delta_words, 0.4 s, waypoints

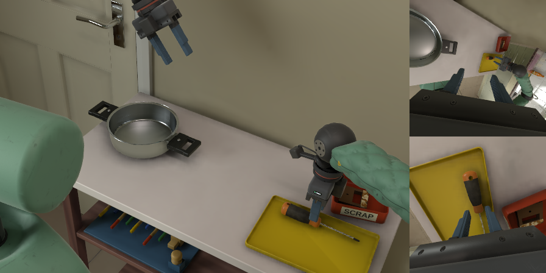R 306 919 884, -1 100 1, 48 0 88, 33. L -40 656 1135, 53 80 -30, 71 -60 -37, 60. Base. Camera 972, 3 62 78, 100 -4 0

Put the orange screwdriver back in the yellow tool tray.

R up 78 tipaway 0 L near 1 tipaway 0 B500500500
